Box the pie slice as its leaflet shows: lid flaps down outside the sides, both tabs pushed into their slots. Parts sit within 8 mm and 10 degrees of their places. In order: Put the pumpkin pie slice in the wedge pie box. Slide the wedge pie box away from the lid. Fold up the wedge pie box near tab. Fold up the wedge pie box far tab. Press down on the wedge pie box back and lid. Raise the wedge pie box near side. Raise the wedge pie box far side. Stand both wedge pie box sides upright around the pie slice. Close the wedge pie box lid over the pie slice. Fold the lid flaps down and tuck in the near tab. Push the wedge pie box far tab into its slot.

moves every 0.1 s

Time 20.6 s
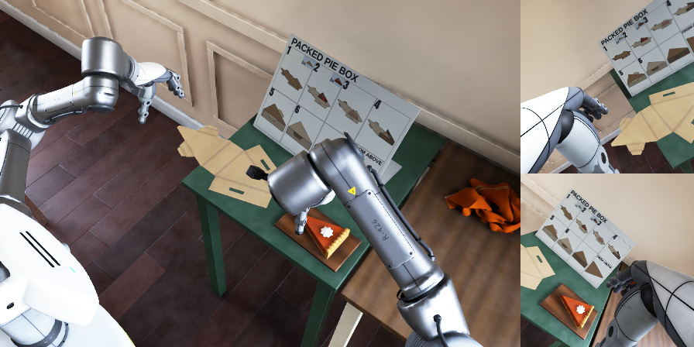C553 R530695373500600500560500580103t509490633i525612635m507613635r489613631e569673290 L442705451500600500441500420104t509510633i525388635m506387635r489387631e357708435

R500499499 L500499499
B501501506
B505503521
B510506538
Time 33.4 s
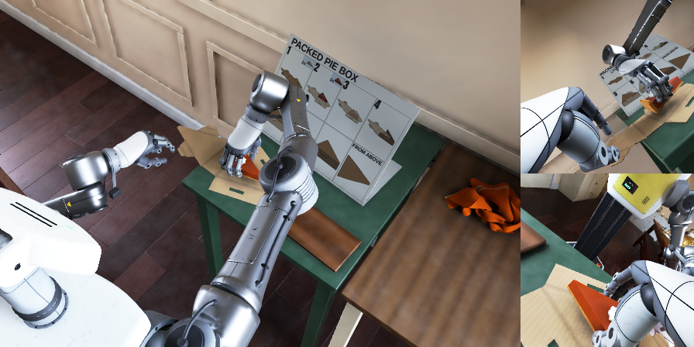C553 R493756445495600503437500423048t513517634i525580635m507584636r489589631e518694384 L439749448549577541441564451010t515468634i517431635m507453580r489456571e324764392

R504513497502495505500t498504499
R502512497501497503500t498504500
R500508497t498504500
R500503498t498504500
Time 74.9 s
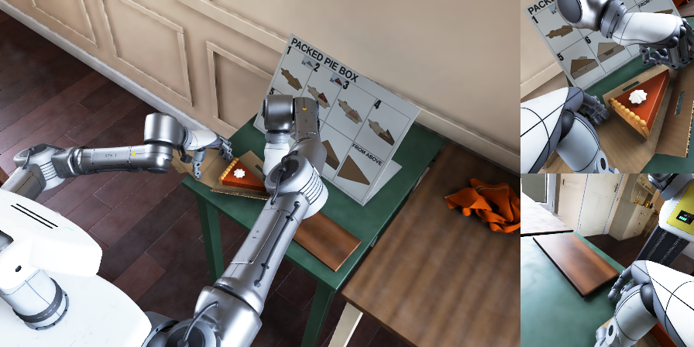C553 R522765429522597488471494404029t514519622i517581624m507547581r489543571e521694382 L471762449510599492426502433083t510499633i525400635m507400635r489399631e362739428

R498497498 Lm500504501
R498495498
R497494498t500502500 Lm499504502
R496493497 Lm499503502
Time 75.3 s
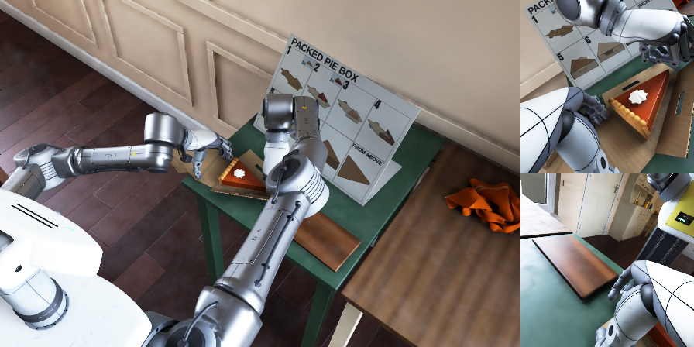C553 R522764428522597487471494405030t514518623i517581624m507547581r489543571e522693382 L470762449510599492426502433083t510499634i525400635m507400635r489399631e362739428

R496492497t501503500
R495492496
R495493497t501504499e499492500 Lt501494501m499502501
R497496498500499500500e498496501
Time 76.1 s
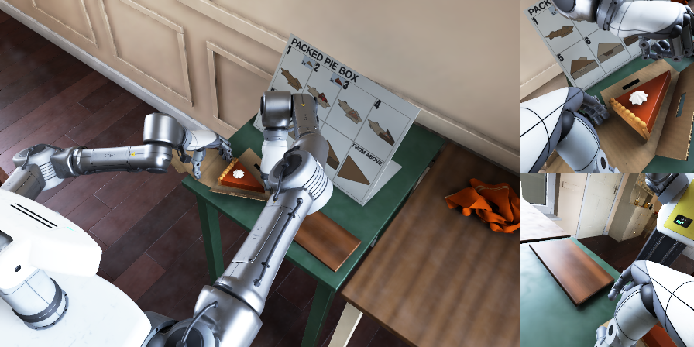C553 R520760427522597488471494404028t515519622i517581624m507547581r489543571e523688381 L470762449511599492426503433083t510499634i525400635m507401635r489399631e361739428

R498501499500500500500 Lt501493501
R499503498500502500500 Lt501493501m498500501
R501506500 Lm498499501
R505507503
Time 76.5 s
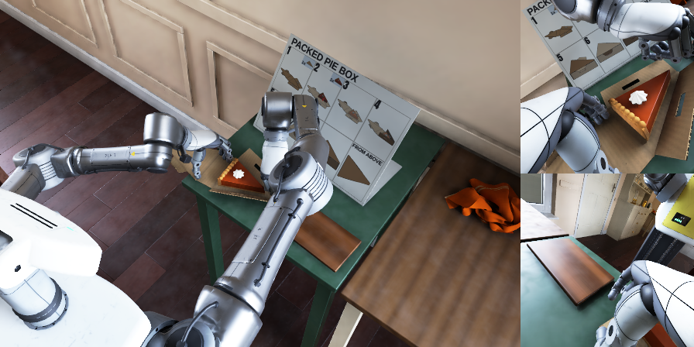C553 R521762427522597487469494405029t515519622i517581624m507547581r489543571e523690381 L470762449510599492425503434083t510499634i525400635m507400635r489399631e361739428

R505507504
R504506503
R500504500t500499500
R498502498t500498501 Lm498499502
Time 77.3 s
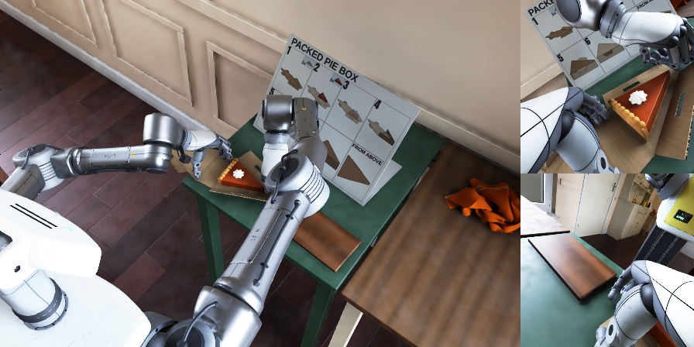C553 R521764428522597487469495405029t514519623i517581624m507547581r489543571e522692381 L470762449511599492425503434082t511499634i525400635m506401636r489399631e361739428

R495490498502500504500 Lm499497501
R493487497503500506500
R491486495504499507500
R490487493504499507500t500502500 Lm499496501
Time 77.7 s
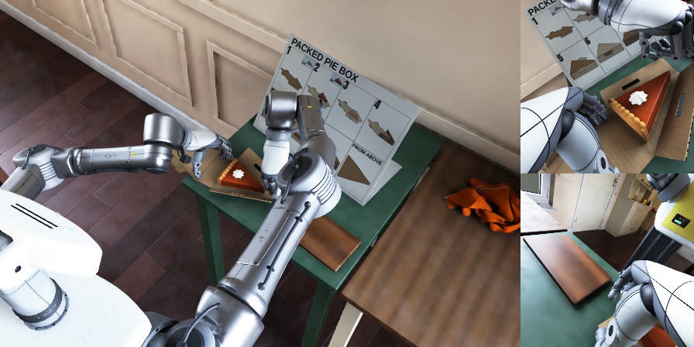C553 R519760427515599492469497405030t514518622i517581624m507547581r489543571e528687378 L470762449511599492425503433082t511499634i525400635m506401635r489399631e361739428

R488488492503499507500
R487491491503499507500
R487494490503499506500t501503500 Lt501494501m499496500
R487498490503499507500 Lm499495500
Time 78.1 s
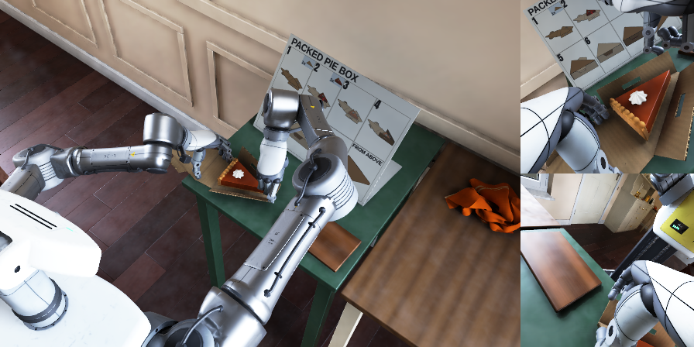C553 R515755424507600497469500405029t514518622i517581624m507547581r489543571e534681373 L470762449511599492425503433082t511498634i525400635m506400635r489399631e361739428

R487502490503500507500t501503500
R489504489503500507500 Lt501495501m499496501
R499503487503500507500 Lt501496501
R516503483503500507500
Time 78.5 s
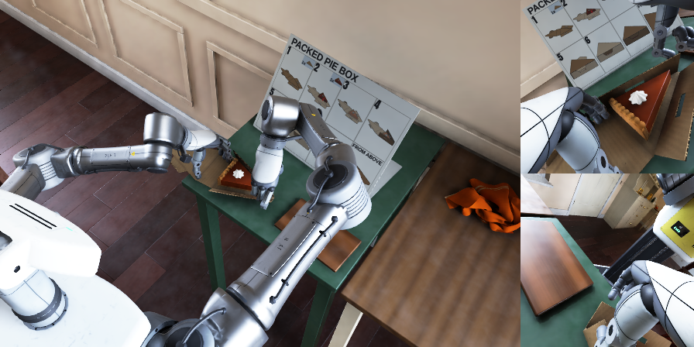C553 R510756419497600503470502405027t515521622i517581624m507547581r489543571e541681368 L470762449510599492426502433081t511497634i525400635m506399635r489399631e361739428

R525503485504501508500
R522502493504504509500
R517501500504507510500t500499500 Lt501497500
R515500503505508510500
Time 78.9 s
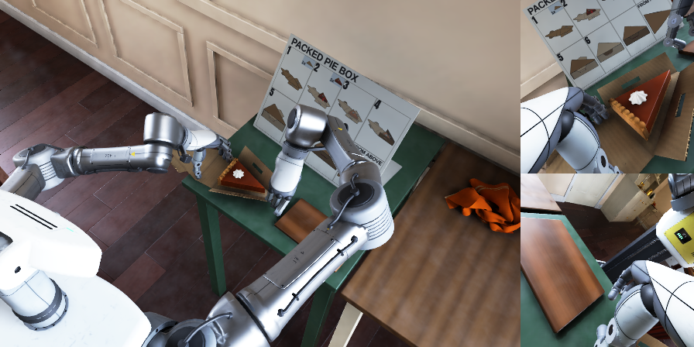C553 R519757416485598510464504407026t515521622i517581624m507547581r489543571e550683359 L470762449510599492426502433081t511498634i525400635m506399635r489399631e361739428

R515500503505507510500t500498500
R515500502505507510500 Lm500496501
R512501501504506508500 Lt500497500
hold
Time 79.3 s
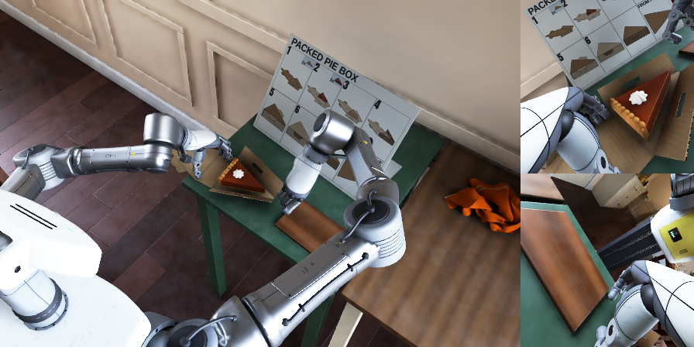C553 R524757417473594518454504411028t515520622i517581624m507547581r489543571e556687352 L470762449510599492426503433082t511498634i525400635m506400635r489399631e361739428

hold
Lt500497500m500495501
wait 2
Lt500498501
R499500501
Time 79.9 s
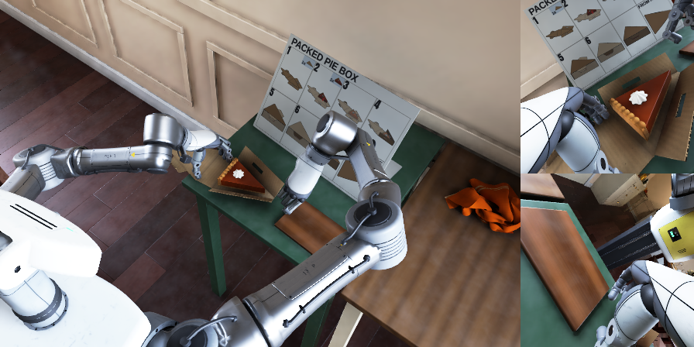C553 R525757417472594519454504412028t515520622i517581624m507547581r489543571e556687352 L470762449511599492426503433082t511498633i525400635m507400635r489399631e361739428

hold
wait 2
Rt500500501i500502501
Rt499495506i501509507m499501511r500499505 Lm499494501
Rt496485511i502520511m498512534r499502528 Lt500499500
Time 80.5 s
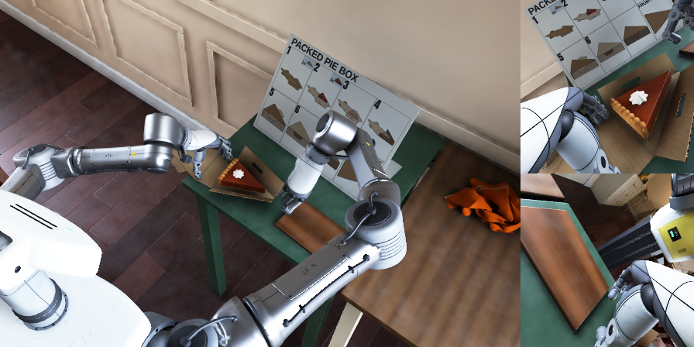C553 R524757418472594519454504412030t514519624i517584626m507547583r489543572e556687352 L470762449510599492426502433082t511498634i525400635m506400635r489399631e361739428

Rt495475510i506525509m498543550r498523552
Rt496477505i506517504m500557542r498562553
Ri506507501m501547520r500562532 Lm500494501
Ri503503500m502525503r501543508
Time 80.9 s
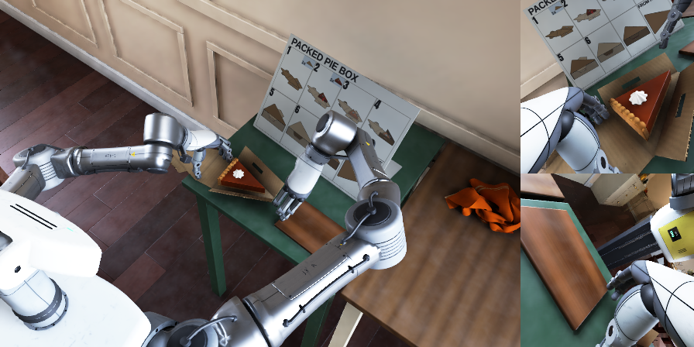C553 R524757418472594519454504411095t509493633i523609635m506600636r487593633e556687352 L470762449511599492426503433082t511498634i525400635m506400635r489399631e361739428

Rt500497500i502504500m501513500r502519498
Rr501509499
Lm500493501
Rt501503500i500499500m500499499r500499500 Lt500500499r500499500
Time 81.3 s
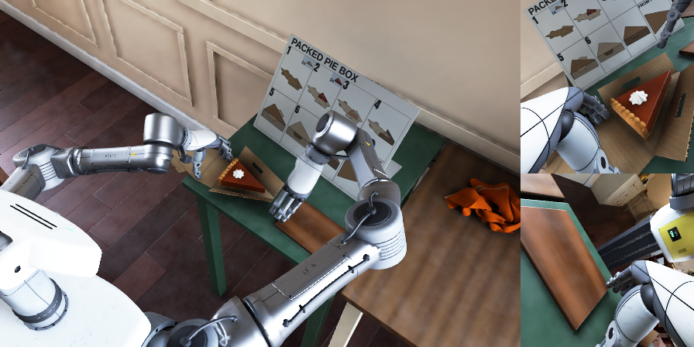C553 R524757418472594519454504411103t509490633i525611635m507612636r489613632e556687352 L470762449511599492426503433082t511498634i525400635m506400635r489399631e361739428

R495501504501500502500t501507500i500497500m500495499r500494500 Lt500502500i500497501m500491501r500498500
R489503508502500505500t502510501i500494500m500492500r500491500 Li500497500m500490500r500498500
R486505511502500506500t502510500i500494499m500490500r500490500 Lt500503500
R485505511502500506500t502511500i500495498m500489500r500489500
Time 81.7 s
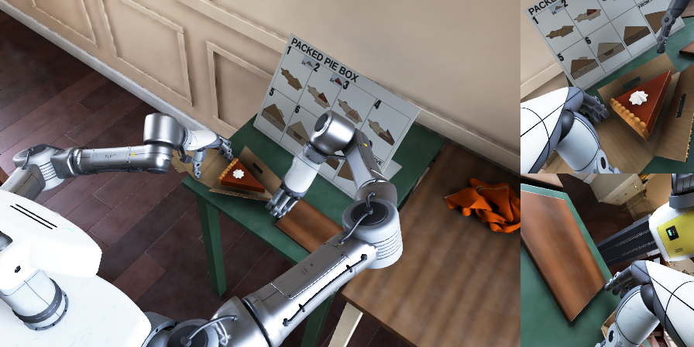C553 R521758421467592521453503412087t510500634i525603636m507604635r489604632e555690354 L470762449510599492426503433087t511499634i525397635m507394635r489397631e361739428

R484504511503500506500t502511500i500494499m500489500r500489500
R484503511505500507500t502511500i500492500m500489500r500489500 Lt499503500
R486500509505500506500t502511500i500490500m500489500r500503500 Lm499496500
R489498506504500504500t502511500i500489500m500489500 Lt499504500m499497501
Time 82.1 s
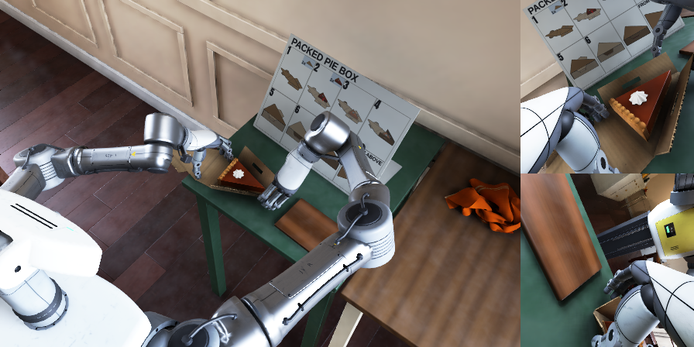C553 R514759425459587526453504412062t513513634i524594635m507590635r489593632e553694356 L471762449510599492426502433087t511499634i525397635m507394635r489397631e362739428

R491497504503501502500t502510500i500489500m500489500 Lm499498501
R492496502503502501500t501509500i500489500m500497500 Lt499504500
R493497501504502501500t501504501i500489500m500503500 Lt499505500m500499501
R495497500504502501500t499494500i500489500
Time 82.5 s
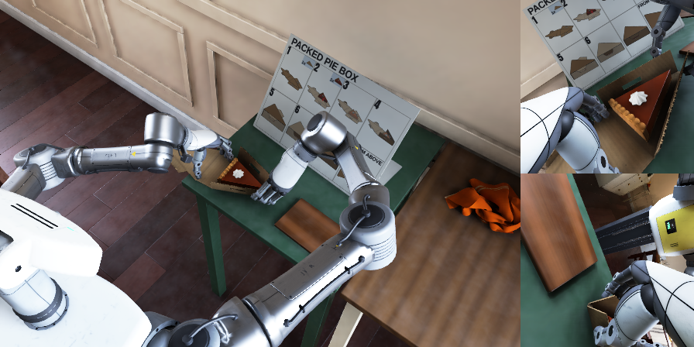C553 R511758427457585531451507413042t514524634i524580635m507584635r489600632e554694355 L471762449510599492426502433087t510499634i525397635m506394635r489397631e362739428

R495498499504502500500i500489500 Lm500500501
R495498499504502499500t500501500i500500499m500498500 Lt499502499i500502500m500499500
R496498499504502499500t501509499i500501499 L498505498t500496500i500504501m500501500
R496498499504502499500t501515498i500500499m500496499r500499500 L498500498t500491500i500507501m500503500
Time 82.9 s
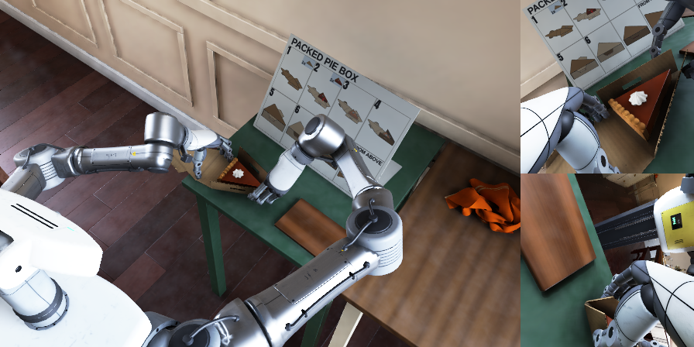C553 R509757427459583537449512415043t514521634i525576635m507585635r489600632e557693351 L471762449510599492426502433086t510499634i525399635m506394635r489397631e362739428

R496499498503502499500t500511498i499495499m500497499 L496490501499499499500t500491500i500505501m500505500
R497499498503502498500t499506499i499493499m500497499 L493480504498498498500t500494500i500502500m500504500
R498499497503503498500t499503500i499494499m500497500r500499500 L487480508495496495500t499508499i500494499
R498499497503502498500t498503500i500495499 L480488512493494493500m500499500
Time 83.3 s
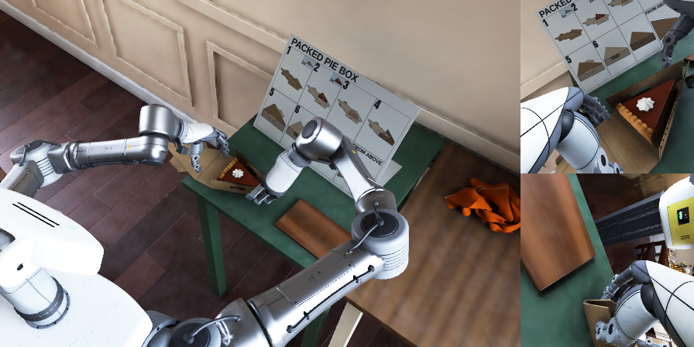C553 R508757427463583542446518418031t515529633i524571634m507581634r489599632e559692349 L468756451514598488428502431076t511493634i525402636m506398635r489397631e359737429

R499500498503502499500t498504499m500498500 L476495515491492492500
R499500499502502499500t498502500i500499500 L474498517490490491500
R499500499501501499500t498499500i500501500 L474500517489490490500
R499500499t497499501i500501501m500500501 L473500517489490490500
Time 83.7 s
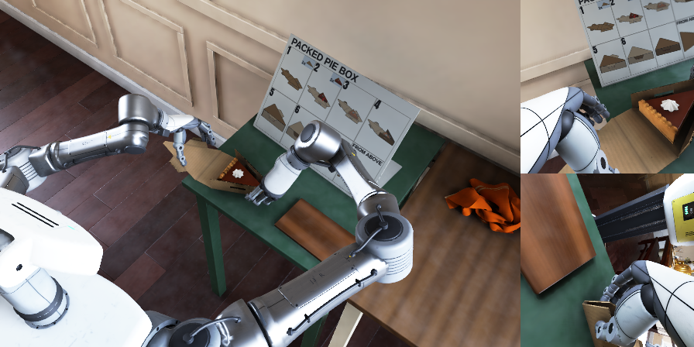C553 R508757427465582545445521419028t515530633i524570634m507580634r489599632e560691347 L459755456527594479437501423087t510500634i525397635m506397635r489397631e347740425

Rt497500500 L473500517489490490500
Rt497501499 L474501516489490490500
R500500499t498502500i500497500m500499500 L474501516489490490500
Rt497502500 L475502515490490490500
